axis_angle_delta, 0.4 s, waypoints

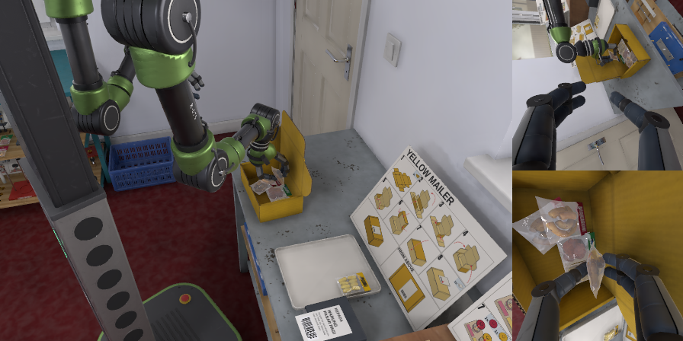R 492 -59 95, 45 -18 -88, 82 -32 48, 16, tips 0 -17 144, 12 15 146, -12 16 146. L 387 236 325, 36 -83 -42, -2 44 -90, 34, tips 0 26 145, 12 -25 147, -12 -25 147. Base. Camera -201 -859 977, 47 62 -63, 79 -62 -3

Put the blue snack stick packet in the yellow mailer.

right position: 0.0 0.0 -2.4; rotation: 0.82 -0.34 0.46 0.3; gripper: 0.1; thumb: 0.0 1.4 -0.5; index: 0.0 -1.2 -0.5; middle: 0.0 -1.3 -0.5
left position: 0.1 0.0 0.0; rotation: 0.84 -0.06 -0.53 0.4; gripper: 3.4; thumb: 0.0 0.0 0.0; index: 0.0 0.1 0.0; middle: 0.0 0.2 -0.1
base: 0.0 -0.1 0.0
